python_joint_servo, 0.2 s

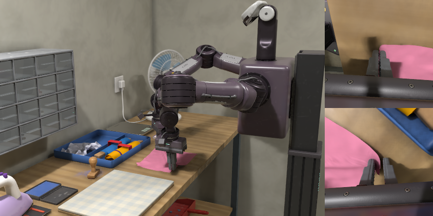R joints 105 9 -116 86 -65 17 -53, 495 2 837, 0 4 -100, 65 -76 -3, 16. L joints 113 63 -122 132 -67 4 64, 351 205 841, -1 -14 -99, 100 -4 0, 2. Torso joints 648. Base. Camera -156 1450 1405, 39 -89 -24, -92 -40 -1
right.servo_j([1.830, 0.149, -2.017, 1.495, -1.142, 0.289, -0.928])
right.gripper.move(0.016)
left.servo_j([1.981, 1.094, -2.137, 2.300, -1.176, 0.066, 1.123])
left.gripper.move(0.002)
torso.move(0.648)
base.move(0.000, 0.000, 0.000)

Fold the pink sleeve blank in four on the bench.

right.servo_j([1.833, 0.167, -2.025, 1.491, -1.140, 0.295, -0.950])
left.servo_j([1.980, 1.093, -2.137, 2.300, -1.176, 0.066, 1.124])
left.gripper.move(0.003)
